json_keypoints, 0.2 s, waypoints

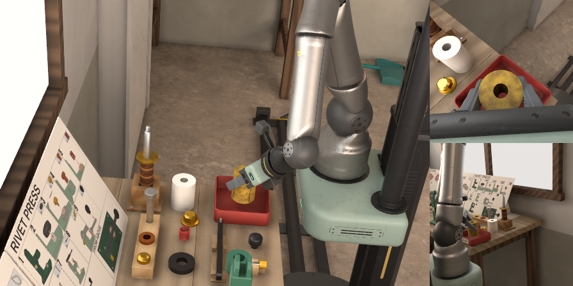R 307 188 74, 50 -47 -73, -68 -73 0, 53. Camera 417 1569 1064, -2 -84 -54, -100 -2 8
{"arm": {"points": [247.1, 244.3, 161.5, 332.3, 215.1, 74.0, 282.3, 161.3, 74.2]}}

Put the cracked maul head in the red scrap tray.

{"arm": {"points": [247.1, 245.1, 140.6, 328.9, 212.5, 53.1, 285.8, 165.9, 53.2]}}
